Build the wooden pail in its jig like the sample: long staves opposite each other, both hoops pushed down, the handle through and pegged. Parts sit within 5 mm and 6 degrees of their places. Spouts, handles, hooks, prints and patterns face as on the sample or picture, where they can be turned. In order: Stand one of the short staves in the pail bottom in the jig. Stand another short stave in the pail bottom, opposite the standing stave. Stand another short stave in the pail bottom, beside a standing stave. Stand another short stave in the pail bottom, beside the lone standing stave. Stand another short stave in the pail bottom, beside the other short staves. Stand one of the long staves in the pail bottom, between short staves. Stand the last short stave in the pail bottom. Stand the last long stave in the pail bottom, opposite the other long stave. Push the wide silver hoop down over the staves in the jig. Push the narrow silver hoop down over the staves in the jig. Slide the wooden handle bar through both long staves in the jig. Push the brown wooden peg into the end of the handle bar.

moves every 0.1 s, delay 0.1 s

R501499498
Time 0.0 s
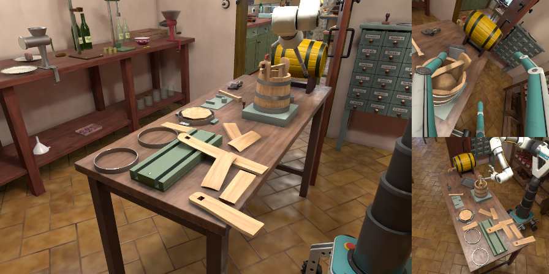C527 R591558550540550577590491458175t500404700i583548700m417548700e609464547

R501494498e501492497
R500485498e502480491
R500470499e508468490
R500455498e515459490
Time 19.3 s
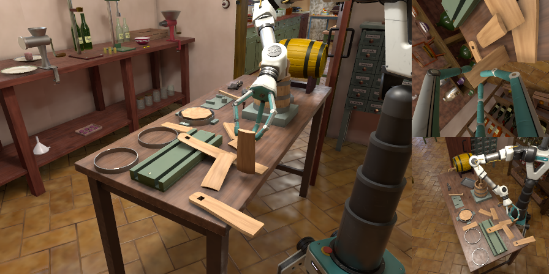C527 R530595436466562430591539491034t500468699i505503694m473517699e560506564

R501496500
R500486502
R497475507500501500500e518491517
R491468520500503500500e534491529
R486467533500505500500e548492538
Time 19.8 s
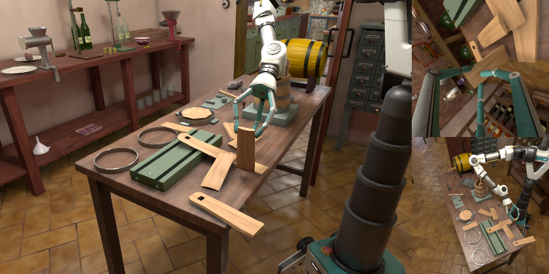C527 R529592437466563430592539490034t500468699i505503694m473517699e563504568

R480474549500507501500e559496540
R475481558499509501500t501514497m513481495
R472489564499512501500
R471492566499515501500
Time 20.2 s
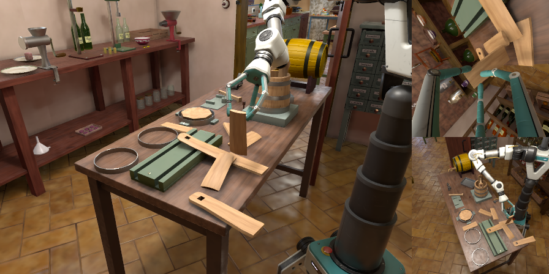C527 R524585449462562432591539485034t500468699i505503694m473517699e576503577

R470495566500519502500
R470496566500522502500
R471498566500524502500
R471498565499525502500
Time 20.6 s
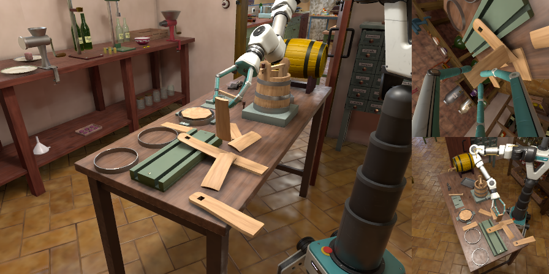C527 R513583470449561439586540469034t500468699i505503694m473517700e591500584

R471498565499526502500
R471498565499526502500
R470498565499526502500
R470498564499526502500
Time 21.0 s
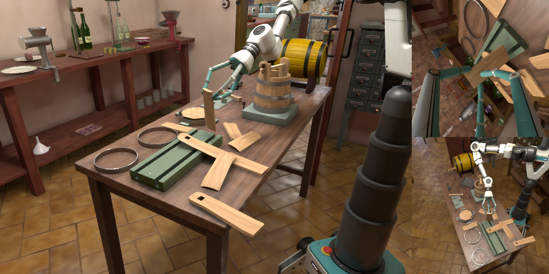C527 R503583491434560454574541447034t500468699i505503694m473517700e600499587

R470498564499527502500t501514497m514482495
R470498563500527502500
R470498563500527502500
R470498562500526502500
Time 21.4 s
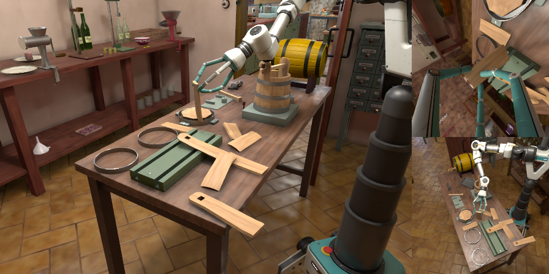C527 R491583515422558476553541426034t500468699i505503694m473517700e603498588

R471499560499526502500
R472500557499527502500
R474502553499527502500
R475502550500527502500
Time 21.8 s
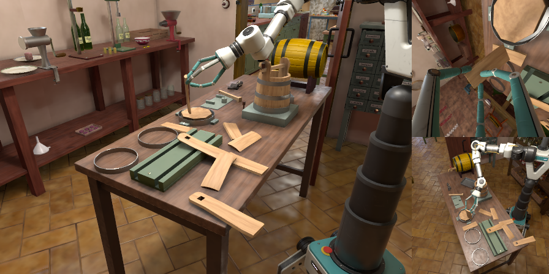C527 R482583535418557498531541414034t500468699i505503694m473517700e600498587

R475503547500527502500
R477504543500527502500
R479505540500527502500
R481505536500526502500
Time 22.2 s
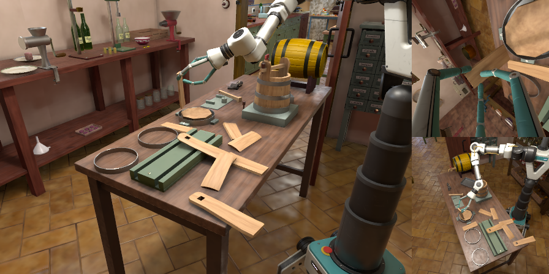C527 R474585551419555521505541409034t500468699i505503694m473517700e592500585

R487506528500522502500
R495507519500518502500
R503507508500513501500e483501493
R509506500
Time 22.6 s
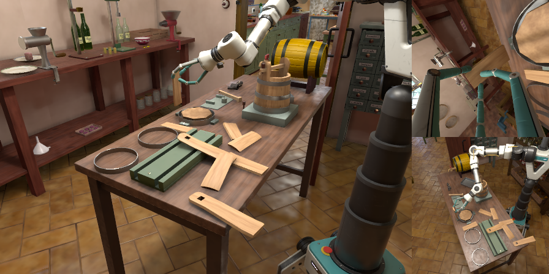C527 R470587561425554538483540410034t500468699i505503694m473517700e585502582

R510504495500505500500
R509503495
R506502496
hold
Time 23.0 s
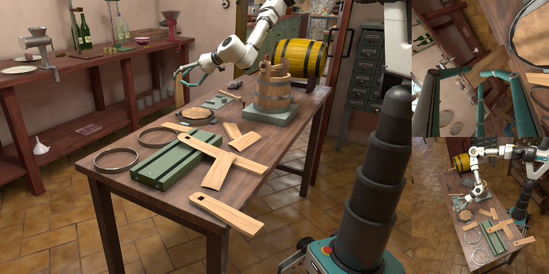C527 R472589561427554543478540411034t500468699i505503694m473517700e583502580

hold
hold
hold
hold
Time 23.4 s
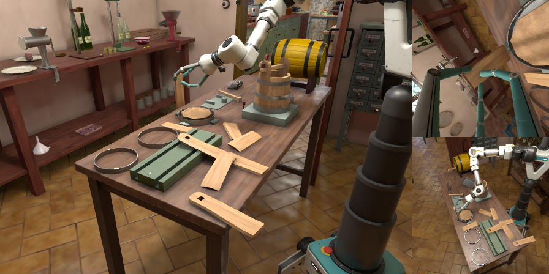C527 R472589560428554543478540411034t500468699i505503694m473517700e583502580

hold
R502497499
hold
Rm515482494
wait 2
R502501499
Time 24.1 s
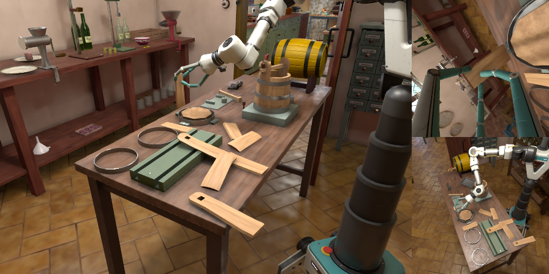C527 R473589560428554543478540411034t500468699i505503694m473517699e583502580

R503503499501499500500
R504507498
R506508497501498500500
R507507496
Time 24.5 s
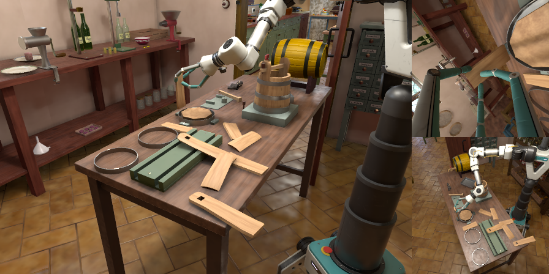C527 R473591560427554543478541411034t500468699i505503694m473517699e583502580

R509504495
R510501494
R510500494
R509499495
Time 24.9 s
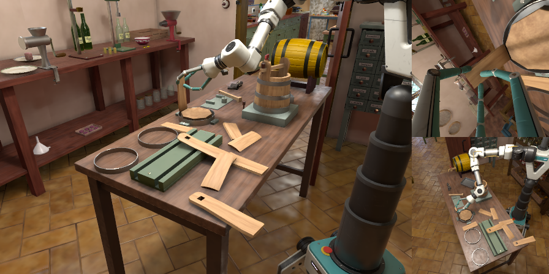C527 R476593559427554542480541411034t500468699i505503694m473517699e583503580

R508499496
hold
hold
hold
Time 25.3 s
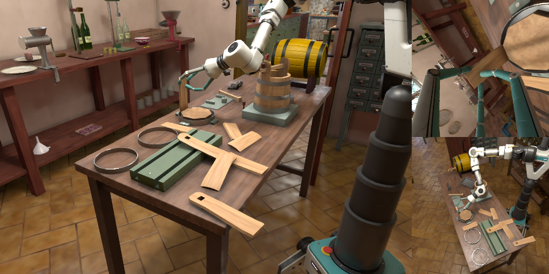C527 R477593558427554542479541411034t500468699i505503694m473517699e583503581

hold
R501500499
R501501499
R501504498
R501506498
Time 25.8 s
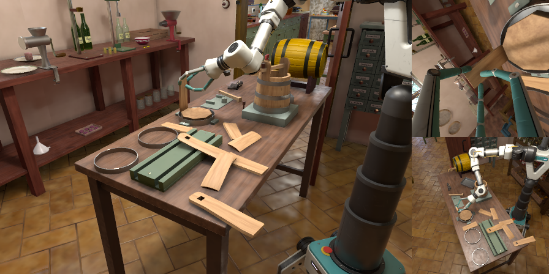C527 R477593558427554542479541411034t500468699i505503694m473517699e583503580

R501510499
R501511499
R501510499
R501509499t500510498m512487496
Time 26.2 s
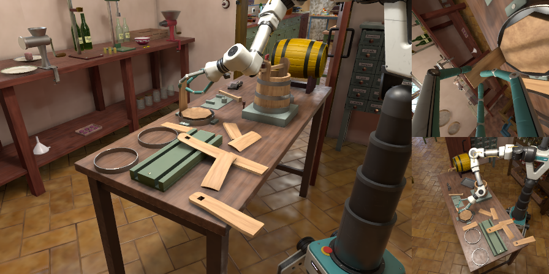C527 R477597558427554542479541411034t500468699i505503694m473517699e582504580

Rt500504499m504495499
Rt500499500m499500500
Rt500499500i501501500
Rt500498500i502501500m498500500
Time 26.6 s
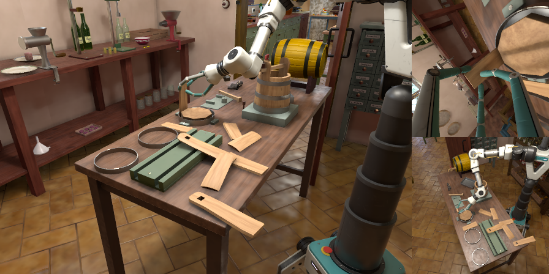C527 R477599557427554542480541411036t500467699i505503694m472519700e580505579

Rt500498500i503502500m498500500
Rt500494500i508505502m495502500
Rt500490501i520511504m491504500
Rt500493500i523513504m493502500
Rt500498500i517510503m498500500
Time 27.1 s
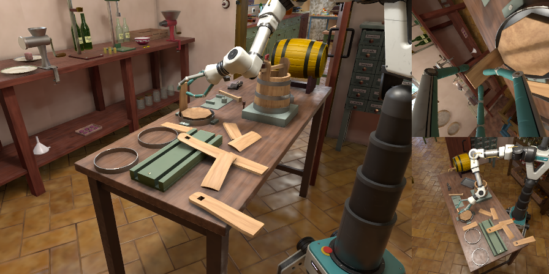C527 R477599558427554542479541411060t500458700i521512697m465522700e580505579

Rt500502500i509505501m502499500
R501492500t500503500m502499500
R501483500i502501500
R500470499499500500500
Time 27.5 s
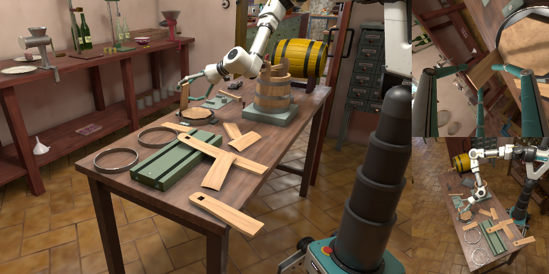C527 R477598558427554542479541411068t500459699i534520699m465521700e581504579

R500460497498501499500t500497500i503502500m497501500
R503455488493504498500i503502500
R506458477488507496500m498501500
R510475465482509495500
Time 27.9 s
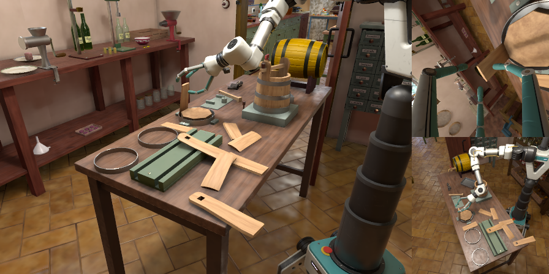C527 R477587556428556541478538410073t500457699i537522699m463521700e586501582

R512495456479511494500
R514511451478512493500
R515518449477512493500
R516521448477512493500
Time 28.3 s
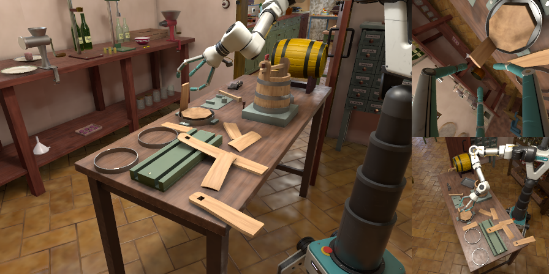C527 R480585545435567536471522407074t500457699i537522699m463522700e583501581

R516521449477513493500
R516519450477513493500
R516517450476513493500
R517514450476512493500
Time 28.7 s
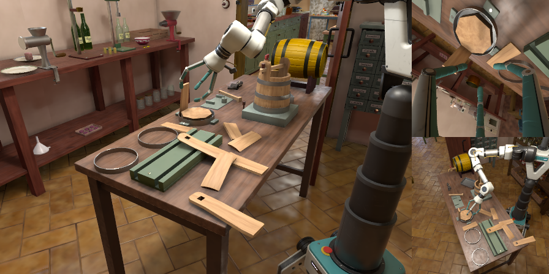C527 R485593529445579526460502409074t500457699i537522699m463522700e577502577

R517510451476512493500
R517508452476512493500
R517506452476512493500
R518506452477512493500e495500497
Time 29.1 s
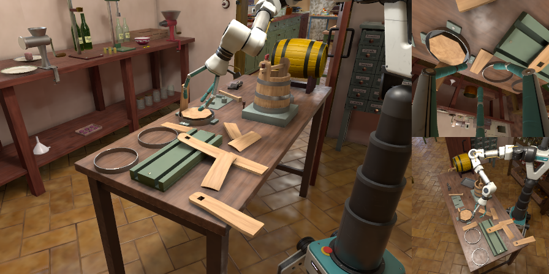C527 R491597514454588512447484417074t500457699i537522699m463522700e574503575

R518505453477512493500e495498497
R518505453477512493500e497501498
R518505453476512493500e498502498
R518506452476512493500
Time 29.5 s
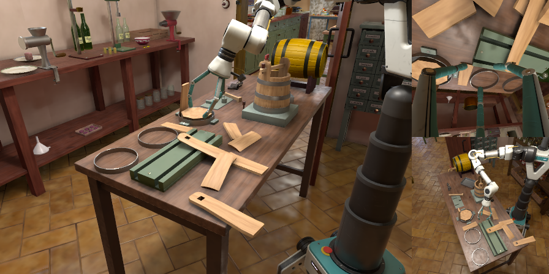C527 R496600498461592496436469430074t500457699i537522699m463522700e571503574

R518506452476512493500
R519507453476512493500
R518507453476512493500
R519507453476513493500
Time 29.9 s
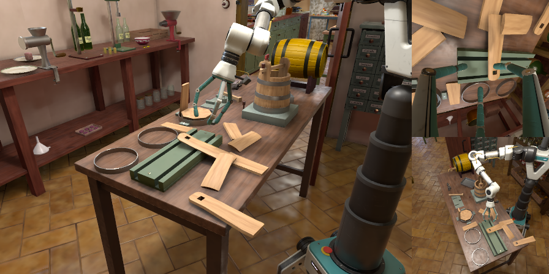C527 R503603481467591475424458451074t500457699i537522699m463522700e570506573

R519507453476513493500
R519507453476512494500
R519508453476512494500
R519508453476512494500
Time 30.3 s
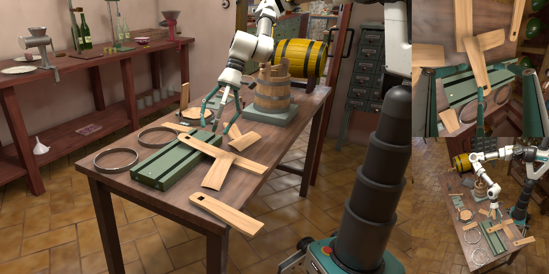C527 R507604467468586459416455470074t500457699i537522699m463522700e570509572

R519508454477512493500
R518507459480510494500e502524495
R515506467484508495500e503521496
R510503479489505497500e503513498
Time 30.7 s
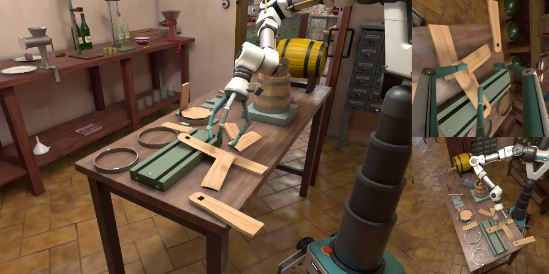C527 R513607451468575443410457494074t500457699i537522699m463522700e570519569

hold
hold
hold
hold
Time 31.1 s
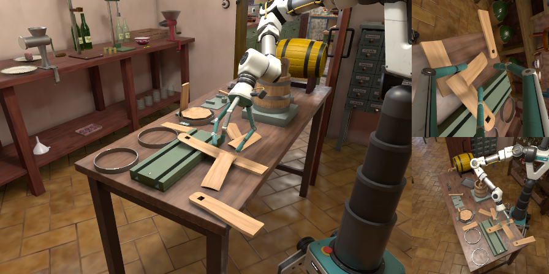C527 R515607447467572438409459500074t500457699i537522699m463522700e570521569

hold
hold
hold
R501500500
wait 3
R501507499501500501500
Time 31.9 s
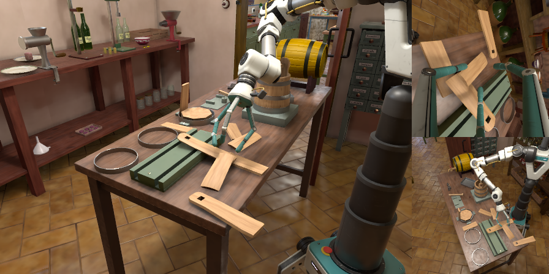C527 R515607447467572438409459500074t500457699i537522699m463522700e570521569

R501514499501500502500
R502521499
R502523499501500502500
R502520499
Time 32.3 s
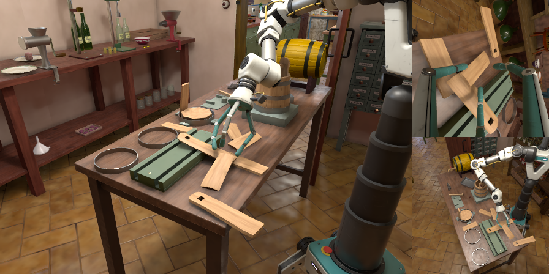C527 R515612447466572439410457500074t500457699i537522699m463522700e571523568

R502515499t500503500i498498500m502499500
R501509500t500508500i493496500m507496500
R502506500t500512500i490494500m510494500
R502503501t500512500i490494500m511494500
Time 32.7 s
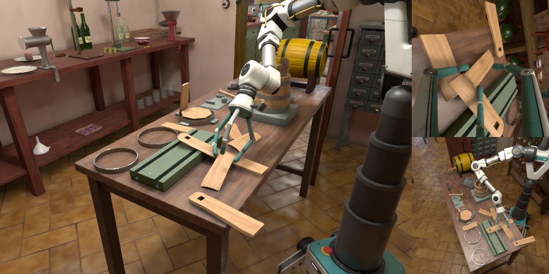C527 R515617447466572439410457500059t500465699i531518699m469518700e571527567

R502502502t500501500i490494500m500499500
R502502502t500502499i498499499m503496499
R501502503t500506498i496498498m507493497
Rt500510498i494497498m509491497
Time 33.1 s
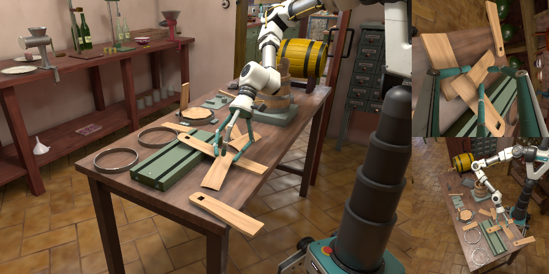C527 R515618448466572439410456500048t500468699i523513698m475519699e572527567

hold
R499495498502501499500t500511498i494497499m509488498
R498490495506501497500
R496482490512502494500
